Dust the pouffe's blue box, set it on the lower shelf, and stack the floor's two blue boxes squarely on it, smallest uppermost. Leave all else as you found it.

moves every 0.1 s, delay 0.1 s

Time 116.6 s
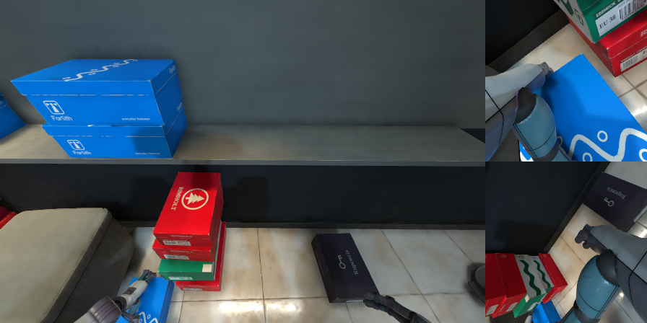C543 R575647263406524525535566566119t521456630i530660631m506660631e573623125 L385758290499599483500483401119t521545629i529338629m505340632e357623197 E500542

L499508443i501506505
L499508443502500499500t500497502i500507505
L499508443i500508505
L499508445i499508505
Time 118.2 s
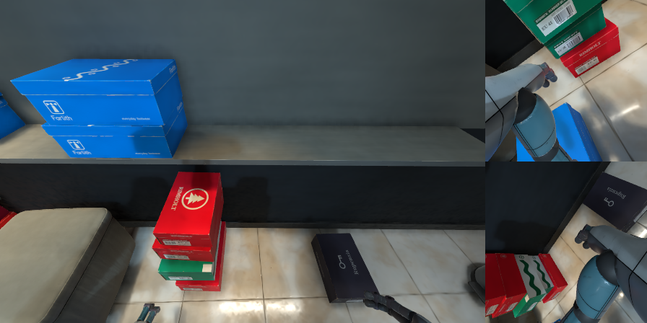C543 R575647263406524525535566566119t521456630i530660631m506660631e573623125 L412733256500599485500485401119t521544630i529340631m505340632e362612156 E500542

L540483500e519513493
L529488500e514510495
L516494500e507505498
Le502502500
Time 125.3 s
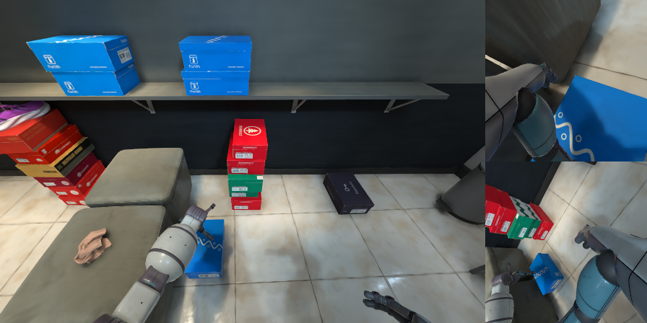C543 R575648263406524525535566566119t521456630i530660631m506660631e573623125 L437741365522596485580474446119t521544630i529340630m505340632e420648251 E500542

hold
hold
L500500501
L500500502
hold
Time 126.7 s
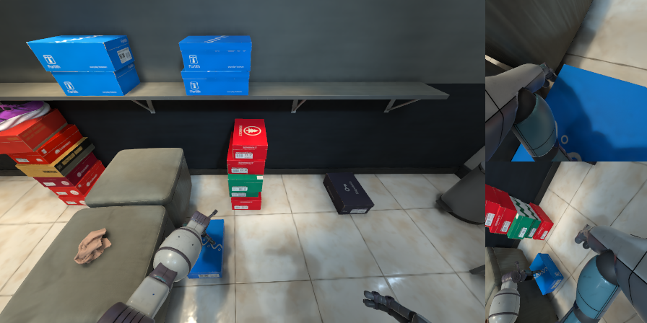C543 R575647263406524525535566566119t521456630i530660631m506660631e573623124 L439756366522596485580474446119t521544630i529340630m505340632e427647257 E500542

L544503503500508500500i501500500
L553502502500511500500e520499506
L555502499500513500500i502502502
L555502494499514500500i502503503
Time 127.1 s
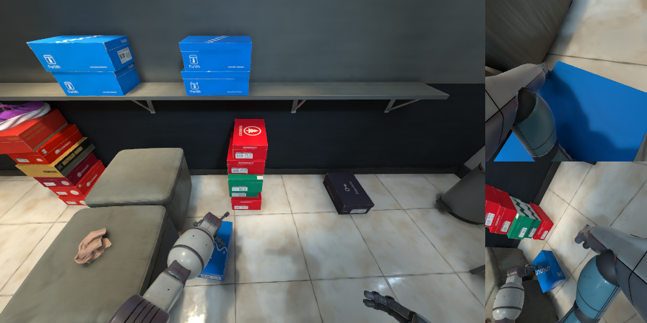C543 R575647263406524525535566566119t521456630i530660631m506660631e573623125 L455758367519597484574475438119t521544630i529338629m505340632e435646261 E500542

L555501489499515499500
L553501484499515499500i501504503
L552502480499515499500
L550502476499514500500e510506486
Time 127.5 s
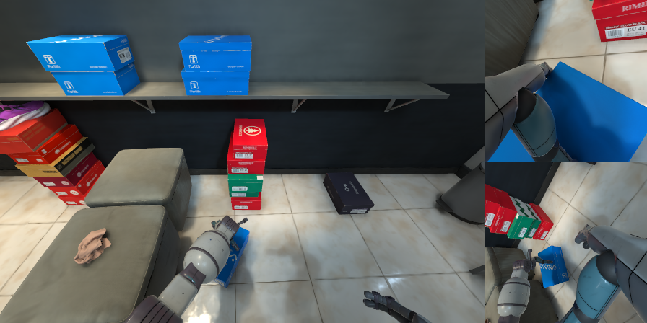C543 R575647263406524525535566566119t521456630i530660631m506660631e573623125 L478758363515597480560475424119t521544630i530339630m505340632e443647259 E500542

L548502471499514500500e508507484
L544502466499514499500e505508479
L541502464499514499500
L538503460499514499500i500503502
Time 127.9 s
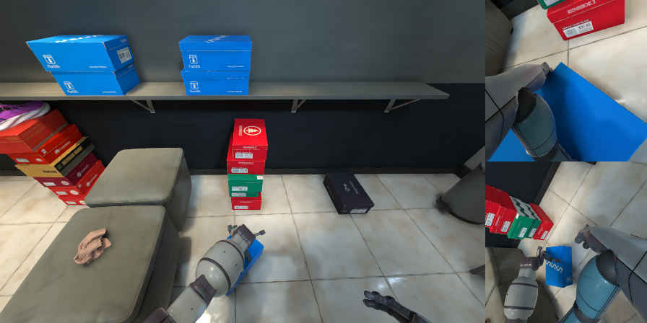C543 R575647263406524525535566566119t521456630i530660631m506660631e573623125 L497758352511597478544475413119t521544630i530340630m505340632e447650252 E500542

L535502457499514499500
L531502453499514500500
L527502451498514500500i500502502e491508472
L522502449498513499500e487508472
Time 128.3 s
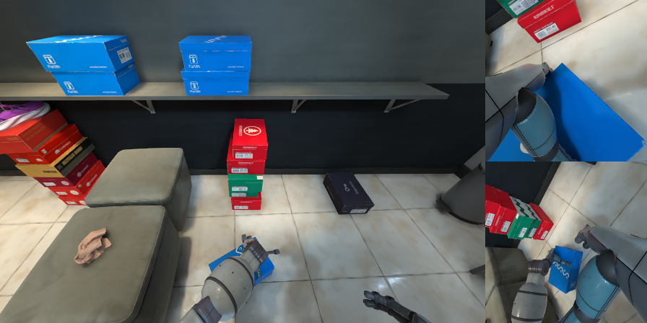C543 R575647263406524525534566566119t521456630i530660631m506660631e573623125 L512758334506597476525476406119t521544630i530341631m505340632e447654240 E500542

L518503447498513499500e486507470
L514503446498513500500e485506469
L510502448499513500500i499502502e483504471
L506501456498510500500e483503476
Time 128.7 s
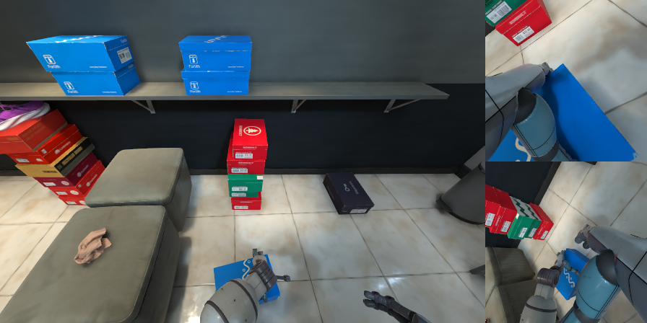C543 R575647263406524525535566566119t521456630i530660631m506660631e573623125 L520758313501597475507475403119t521544630i530340631m505340632e441657228 E500542

L502499467498507500500e486502483
L500490485498504500500
L499479500
L498469510500499498500i500501500
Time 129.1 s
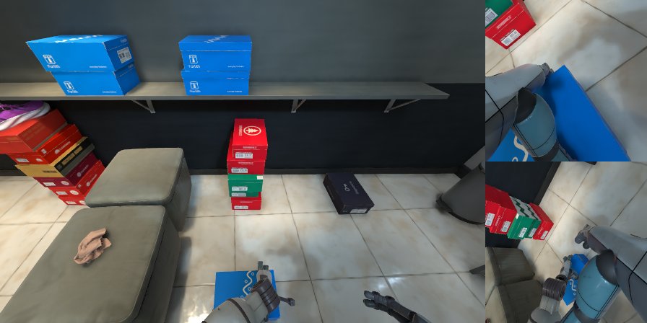C543 R575647263406524525535566566119t521456630i530660631m506660631e573623124 L521756300498597475496475403119t521544630i530341632m505340632e436658220 E500542

R500501500 L494466510500498496500i500499499
R497506501e508494497 L488474504501495493500i500498498
R494513503e517488494 L482486497502492490500e475498480
R491521505501500500500e523485493 L478494490502489488500e471498472
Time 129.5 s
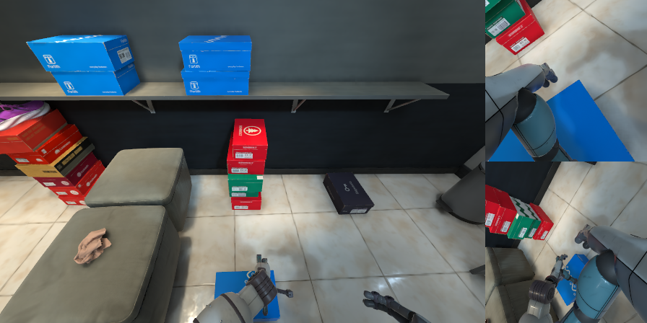C543 R574648263406524525535566566119t521456630i530660631m506660631e574622124 L519744303505597476498476403119t521544630i530341631m505340632e430658218 E500542

R489527506e515492498 L475497489502488486500
R486532507 L474498487503488485500
R484534508 L474498487503489484500
R484536508501500499500e502505506 L474498487502489484500
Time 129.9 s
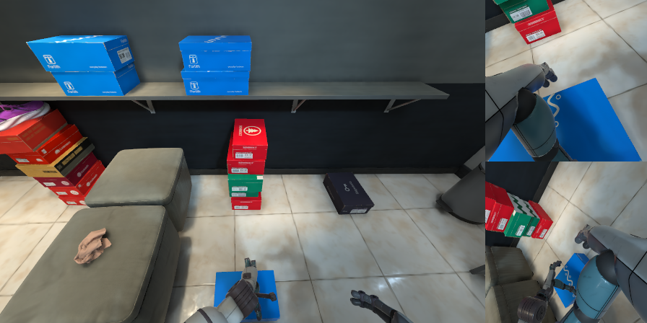C543 R570659266406523525534566567119t521456630i530660631m506660631e580620123 L510742300527595482510479403119t521544630i530340630m505340632e418656205 E500542

R484537508e507503506 L473498489502489484500
R485537508501501499500e499508508 L474497488501489484500
R484536508501501500500e488514510 L474497488501489483500
R484536508 L473497489501489483500
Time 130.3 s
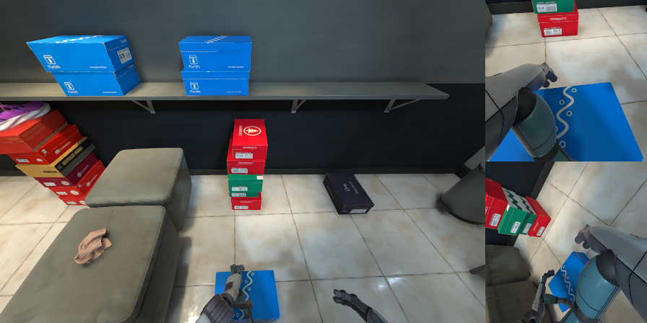C543 R563675270406523525534565568119t521456630i530660631m506660631e580623127 L500740295550586490520477405119t521544630i530340630m505340632e407652191 E500542

R484536509501500499500e498511511 L474497489500490483500
R484536508e508507511 L474496489500490483500
R485536508501501499500e503509512 L473496490499490483500
R485536508e492513513 L474496489498490483500
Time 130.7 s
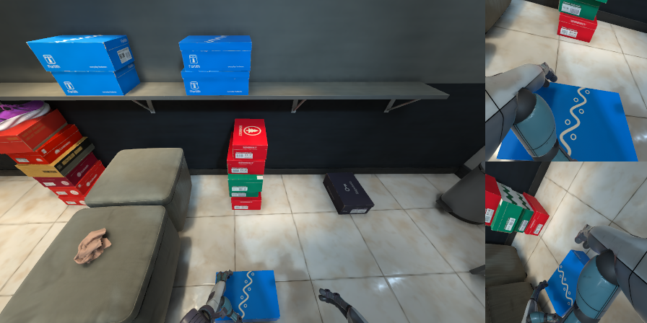C543 R556690273406522525534563570119t521456630i530660631m506660631e579628132 L490737291570572500528472408119t521544630i530340630m505340632e397647182 E500542

R484536508e489515515 L474495491498490484500
R484536508501500499500e502510516 L474494490498490484500
R484536508e506510516 L474494491497490483500
R485536508e497512517 L474494491496490483500
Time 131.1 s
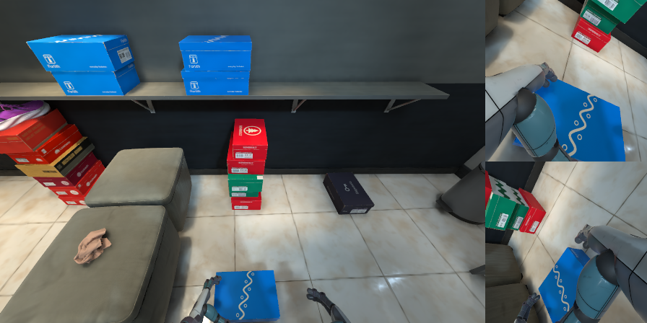C543 R549705277406522526534562570119t521456630i530660631m506660631e577634139 L479734287584554509534462414119t521544630i530340630m505340632e386640178 E500542

R484535508501500500500 L474494492495491484500
R486532508e491513517 L475492493495491484500
R487530506e505509516 L477493493495491485500
R490524505500501499500e507506513 L481494494495493488500
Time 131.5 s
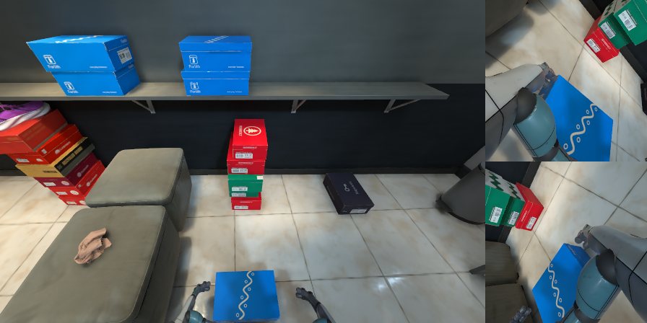C543 R543720281406521526533561572119t521456630i530660631m506660631e575640146 L469730285592533519535448422119t521544630i530340630m505340632e373633180 E500542

R493517503 L486495496497495492500
R496509502 L493497498498497495500
R499503501500500499500 L498499498
hold
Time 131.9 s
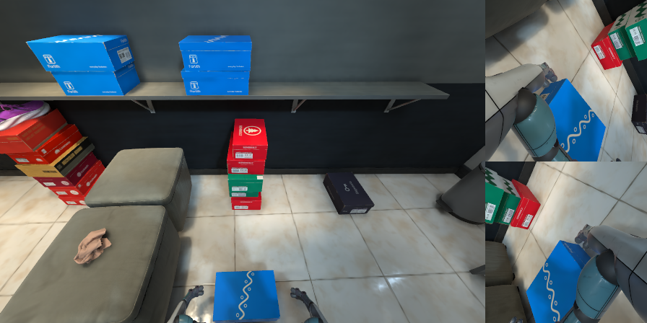C543 R540727282406521527534561572119t521456630i530660631m506660631e575642151 L463728283594522526534440428119t521544630i530340630m505340632e367628182 E500542

hold
R498509500 L503509500
R495519501500499500500 L505520499
R491531503500498500500e498510520 L508532499501499500500
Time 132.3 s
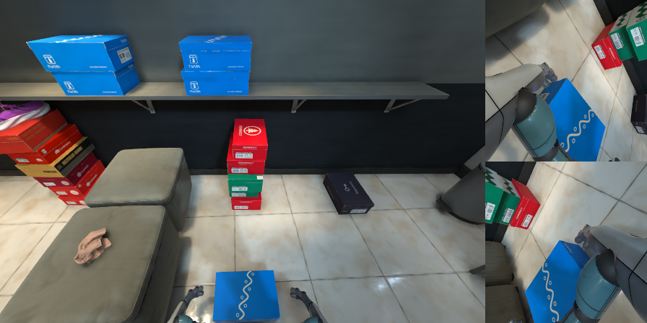C543 R539729282406522527535560572119t521456630i530660631m506660631e575642151 L463729283594522526534439428119t521544630i530340630m505340632e367629183 E500542

R489539504500498500500e502512526 L510540498500498501500
R488540503500498499500e500512527 L512540497500498501500
R487534502500498499500e501510523 L514534498500498500500
R481521501e498506514 L519521500
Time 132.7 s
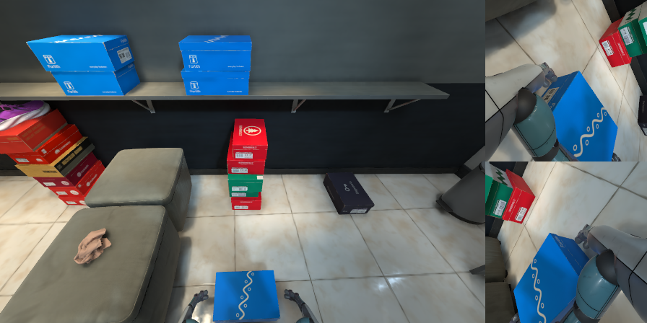C543 R535744283405521524532560573119t521456630i530660631m506660631e574647161 L467744282594522528535440428119t521544630i530340630m505340632e375636188 E500542

R475510499e494503505 L526510500
R473502499e498500501 L527502500
R475500498e504499501 L526501500
R476500498e502500500 L525500501m500502501
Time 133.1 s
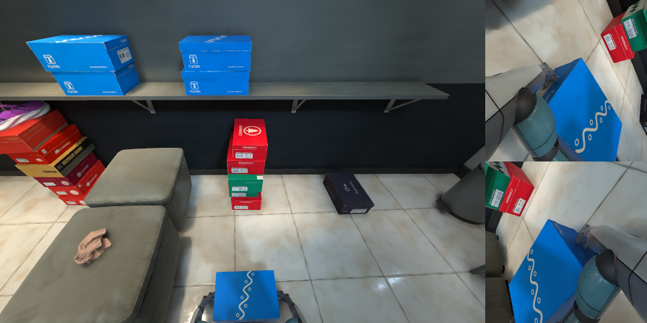C543 R526750284405522523532560573119t521456630i530660631m506661631e572649165 L476750282593522529536440429119t521544630i530340630m506338631e385642188 E500542

R473499498e496502501 L528498500
R477491499i500494504m500494505 L524490500i500505504m500507504
R482481500i500491506m500491507 L520480501i500508507m500510507
R486469504i501488508m501487509 L518466505500504495500i500511509m500513508
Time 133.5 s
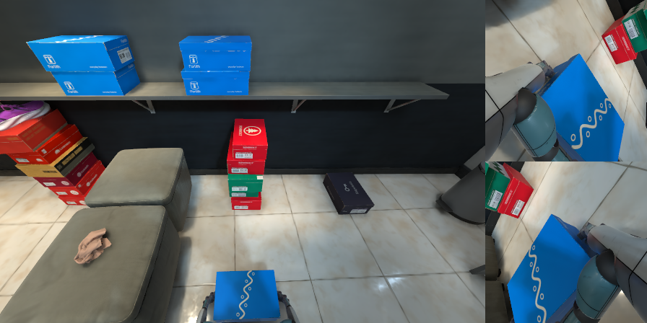C543 R521748283408526528538558572119t521456630i529668624m505669625e573648162 L480749282591527533542442431119t521544630i529332624m505331625e394645178 E500542

R487458507i501486510m501485510 L518455509i501514510m501515509
R487450511500493505500i502485510m501483511e532490503 L518446513i501515511m501517510
R486447513i502484511m501482512e525492503 L519442516i501517512m501518511
R485445516i502483511m502481511e512496501 L519441518i501517512m501519511
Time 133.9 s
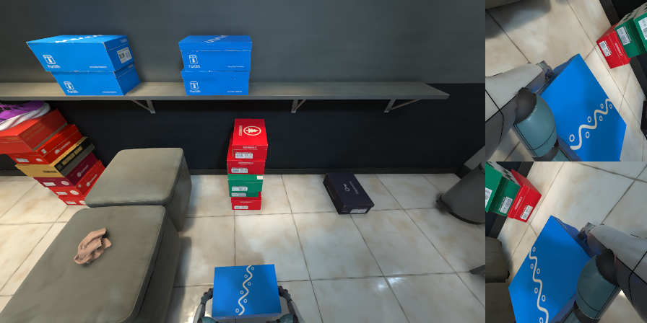C543 R521733287408527528539558571119t521456630i529666625m505668626e587643159 L480734285590528534544441432119t521544630i529333625m505332626e397642166 E500542

R484444515i502483511m502481511e503499499 L520441518i502518512m501520511
R482444515i502484510m502480511e502500502 L520440518i502518512m502520510
R480443516i502484510m501480511e506501507 L520440518i502518512m502521510
R479443516i501484510m501480511e510502511 L520439519e470497523
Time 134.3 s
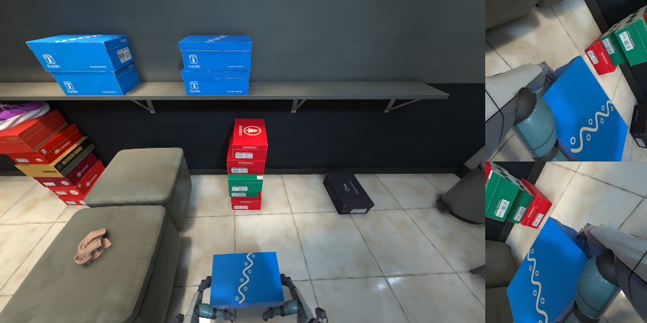C543 R522711293408527529540560570119t521456630i530662628m506664629e583641153 L479712291589529535545441433119t521544630i530337628m505336629e400639157 E500542

R479443516i501484510m501480510e512503515 L520440517i501517511m501520510e468498526
R479443516i501483510m501479510e513505518 L520441517i501517510m501520509e468499528
R479442516m501479510 L520441517i501517510m501521509e468500531
R479443516i501483510m501479510 L520441517
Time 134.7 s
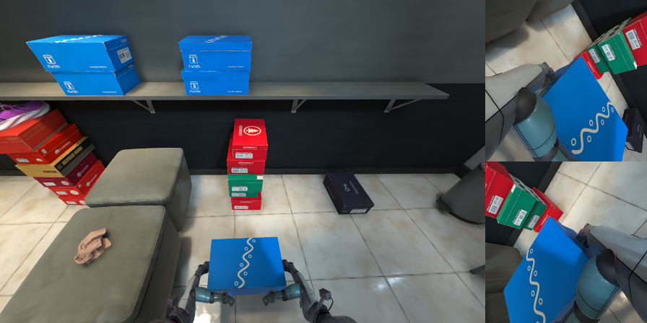C543 R521689300409529529541559570119t521456630i530661629m506663630e578642152 L479689298589529536546442433119t521544630i530339630m506337630e401639156 E500542

R478443516m501479510 L519442517502510492500i501517510
R478444515501492508500m501478510 L519442517m501521510
R478443515i502483511 L518442517i500518511m500522510e465503544
R478444515 L518443516501511492500
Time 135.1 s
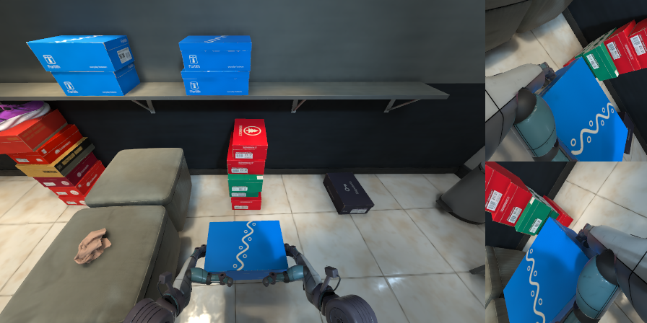C543 R520666307410529531543558569119t521456630i530661629m506662630e575645157 L478666305589529536546442433119t521544630i530339630m506338630e400641161 E500542

R477444515502491509500m501477511 L518443516
R477444515i501482511 L518443516m501522510
R477445514501491508500 L518444516502512492500m501523510e470501554
R478448514501491508500m501476511 L518447515e470499556
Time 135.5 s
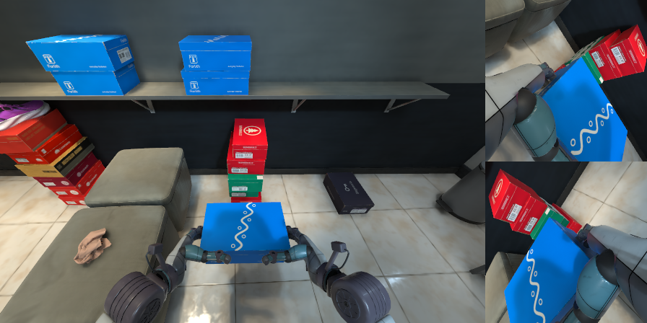C543 R519643313410529533544558569119t521456630i530661630m506662630e575649168 L477644313589529536546442433119t521544630i530339630m505338630e396645174 E500542

R477453512 L517453513501512492500i501519511
R478463509501490508500 L518463509m501524510
R479474506m502475511 L519473505500512491500
R480486503i502481511 L519485501
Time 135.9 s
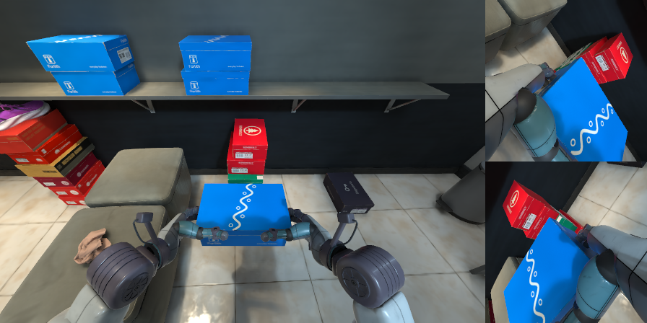C543 R518625318411529535546558568119t521456630i530661630m506662630e575654184 L476625319589529534545443432119t521544630i530340630m506338630e391646191 E500542

R480494500 Lm501525511
Ri501481510 L520499498501511492500
Rm501474511
Li501520511m501526511
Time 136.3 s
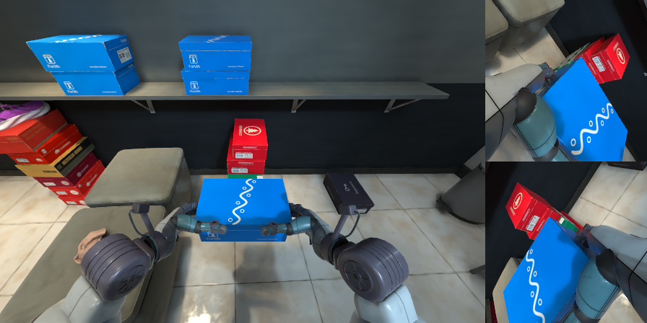C543 R518621319411529535546558568119t521456630i530660630m506662630e575654188 L476621320589529534545442432119t521544630i530340630m506338630e390646195 E500542

E500499
E500492
Rm501474511 L521499497m501526511 E500484
Ri501482510 E500482
Lm501527511
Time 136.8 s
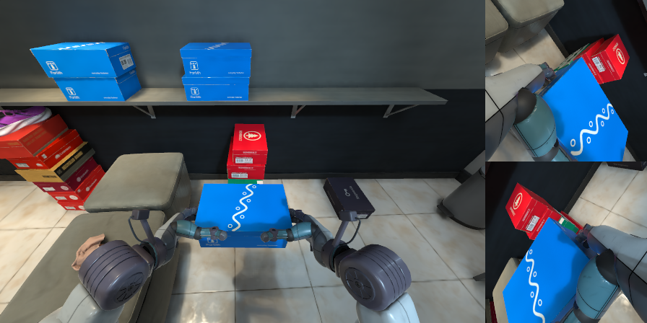C541 R518622319411529535546558568119t521456630i530660630m506661631e575655187 L476622320589530534545443431119t521544630i530340630m506338631e390647195 E500540

Li500520511
hold
Rm501473511 Lm501527511
hold
Lm501528511
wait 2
B501502500
B501504500
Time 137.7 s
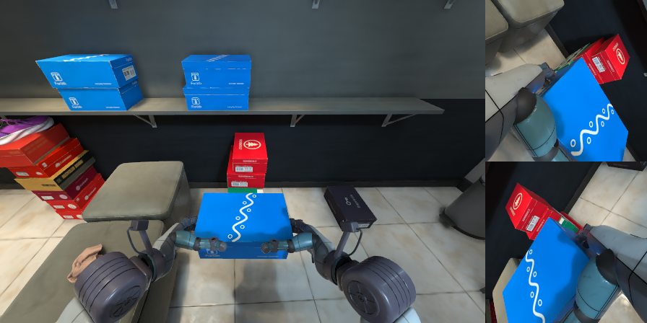C539 R518623319411530535546558567119t521456630i530660630m506661631e575656187 L476623320589530534545443431119t521544630i530341631m506339631e390648195 E500538

B501507500
R480499499 Li500519510 B501509500
Rm501472511 Li500518510 B501511500
B501513500
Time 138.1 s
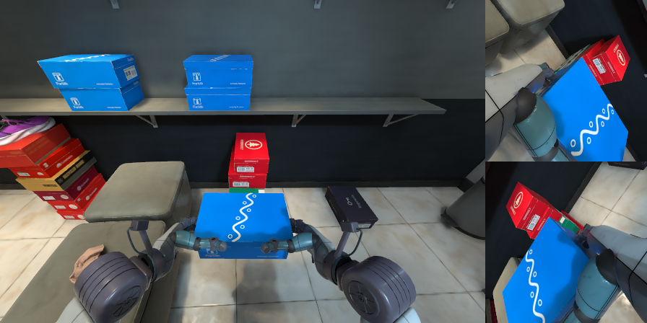C539 R518623319411529535546558568119t521456630i530660630m506661631e575656187 L476623320589530534545443431119t521544630i530341631m506339631e390648195 E500538

Ri500483510 B502516500
B502518501
B503520501
Ri501483510 Lm501528511 B503521500
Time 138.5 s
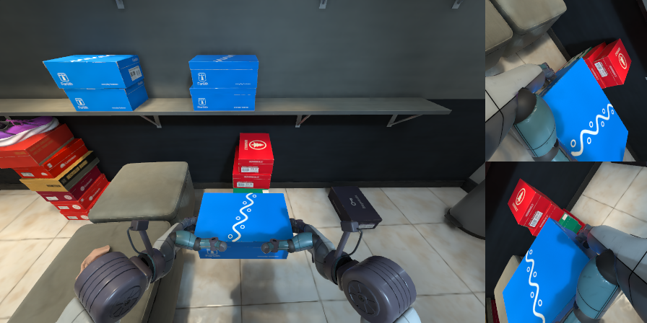C539 R518623319411530535546558568119t521456630i530660630m506661631e575656187 L476623320589530534545443431119t521544630i530341631m506339631e390648195 E500538

Li500517510 B503523500
B503525500
B503527501
B503529501
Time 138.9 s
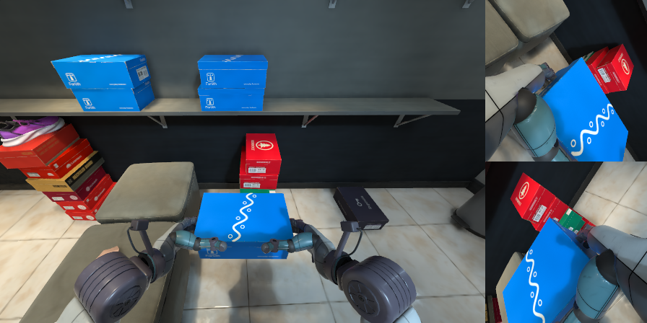C539 R518623319411530535546558568119t521456630i530660630m505661631e575656187 L476623320589530534545443431119t521544630i530341631m506339631e390648195 E500538

Li500517510 B503531500
Rm502471511 B504532500
B504534500
Li500516510 B504535501
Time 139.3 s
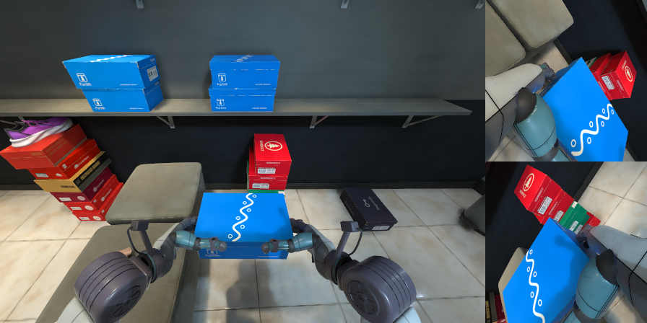C539 R518623319411530535546558568119t521456630i530660630m505661631e576656187 L476623320589530534545443431119t521544630i530341631m506339631e390648195 E500538

B504536501
B505537501
Ri502484510 Li500516509 B505538500
Lm501529511 B505539500
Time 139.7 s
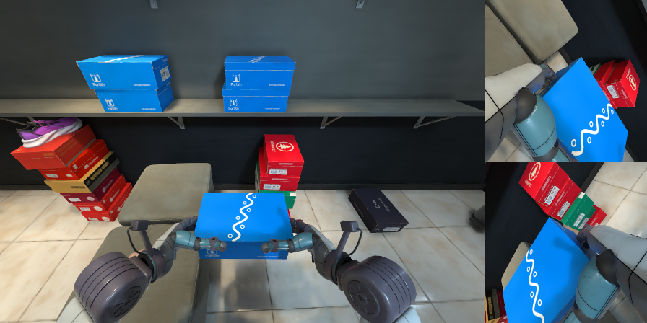C539 R518623319411530535546558568119t521456630i530659631m505661631e575656187 L476623320589530534545443431119t521544630i530340631m506339631e390648195 E500538

B504540501
B504540501
B505541501
Ri501484509 B505541500
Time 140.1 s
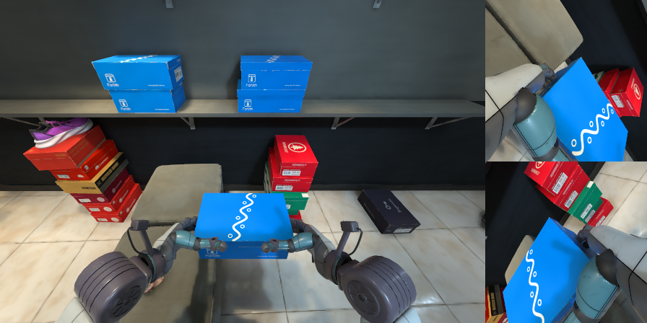C539 R518623319411530535546558568119t521456630i530660631m506661631e576656187 L476623320589530534545443431119t521544630i529341631m505339631e390648195 E500538

B505541500
B505541500
B505542501
Rm502471512 Li501516508 B505542501
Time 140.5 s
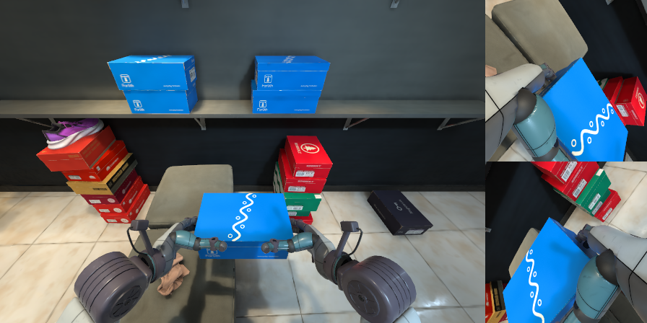C539 R518623319411530535546558568119t521456630i530659631m506661631e575656187 L476623320589530534545443431119t521544630i529341631m505339631e390648195 E500538

B505541501
Li501515508 B505541501
Lm502529511 B504540500
B504540500
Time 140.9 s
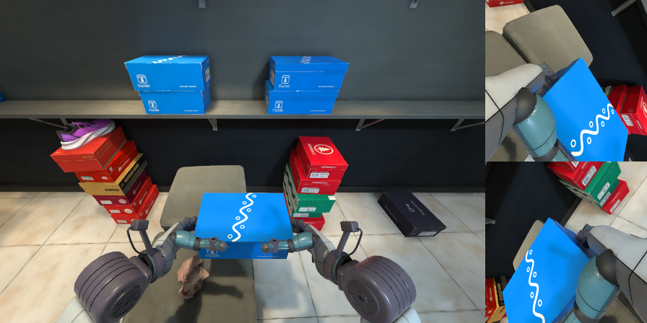C539 R518623319411530535546558568119t521456630i530659631m506661631e575656187 L476623320589530534545443431119t521544630i530341630m506339631e390648195 E500538

B505539501
Ri501485508 B505538501
B504537500
Li500514509 B504536500
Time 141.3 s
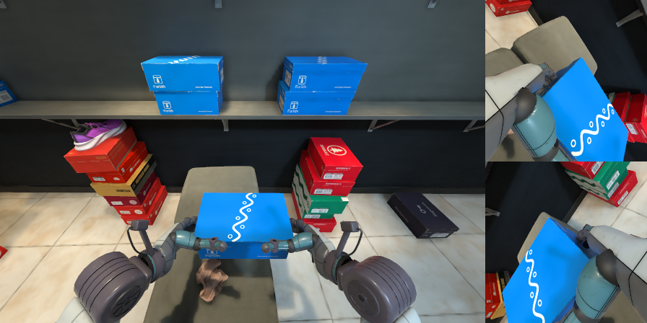C539 R518623319411530535546557568119t521456630i530659631m506660631e576656187 L476623320589530534545443432119t521544630i530341631m506339631e390647195 E500538

Ri501486508m501471511 B504535501
B504533501
B504532500
Li500514508 B504530500
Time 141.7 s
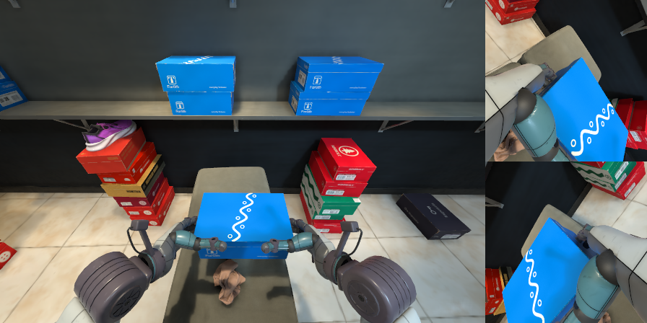C539 R518623319411530535546558567119t521456630i530659631m506660631e576656187 L476623320589530534545443431119t521544630i530341631m506339631e390647195 E500538

B503529501
Ri501487508 B503527501
B503525500
Li500513508 B503523500
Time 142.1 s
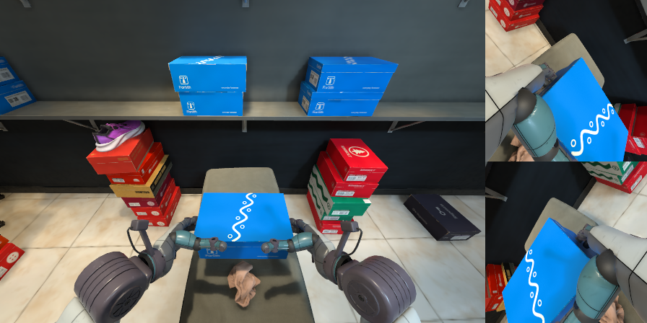C539 R518623319411530535546558567119t521456630i530659631m506660631e576656187 L476623320589530534545443431119t521544630i530341631m506339631e390648195 E500538

B503522500
Lm501530511 B502520500
B502518500
B502515501
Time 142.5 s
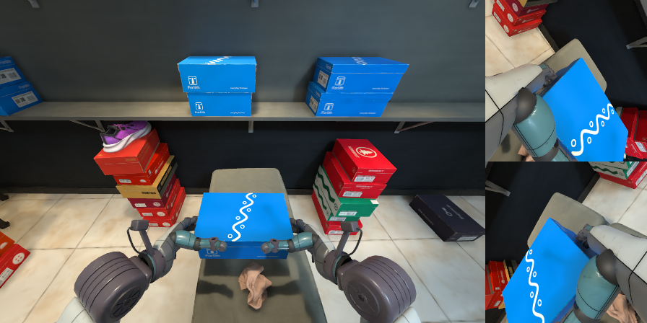C539 R518623319411530535546558568119t521456630i530659631m506661631e576656187 L476623320589530534545443431119t521544630i530341631m506339631e390647195 E500538

B502513501
Ri500487508 Lm501530511 B501511500
B501509500
B501507500
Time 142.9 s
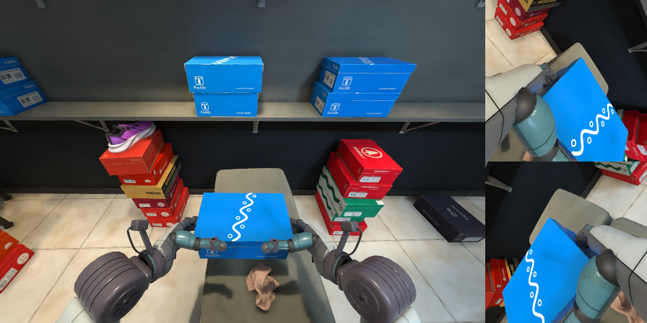C539 R518623319411530535546558567119t521456630i530659631m506661631e576656187 L476623320589530534545443431119t521544630i530341631m506339631e390647195 E500538

Ri501487508
Li500512508 B500502500
hold
Ri501488508m502471511
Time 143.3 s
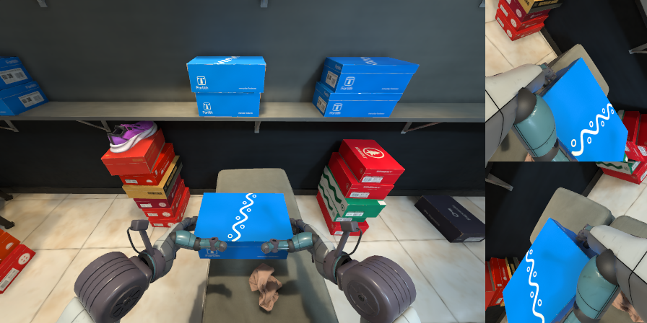C539 R518623319411530535546558568119t521456630i530659631m505661631e576656187 L476623320589530534545443431119t521544630i530340631m506339631e390647195 E500538

hold
hold
hold
R481495506 L522495505i500513507
R483490515 L523490514
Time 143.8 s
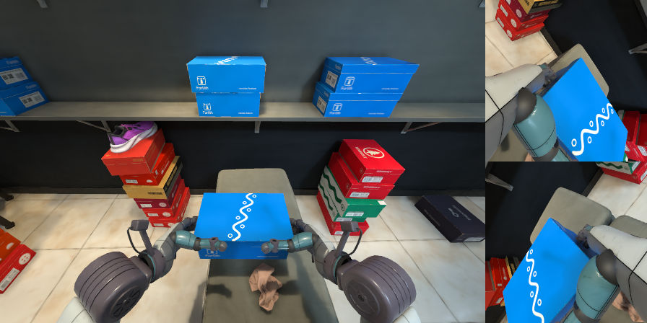C539 R518623319411530535546558568119t521456630i530660631m505661631e576656187 L476623320589530534545443431119t521544630i530340631m506339631e390647195 E500538

R485484527 L526483525
R487479535 L527478533
R488473542i502487507 L528473539e504499564
R488471545 L528471543m502531511e507496566
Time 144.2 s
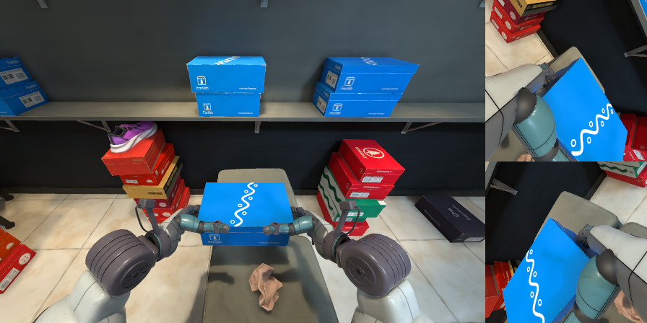C539 R520617329411529535546558568119t521456630i530660631m505661631e578657203 L478617330589530534545443431119t521544630i530341630m505339631e392649211 E500538

R487468546 L527468544e510493565
R486466544i501488507m502470511 L526466543i501512507e512490561
R485465543 L525465541e513488558
R483464542 L524464540i500511507e514486556
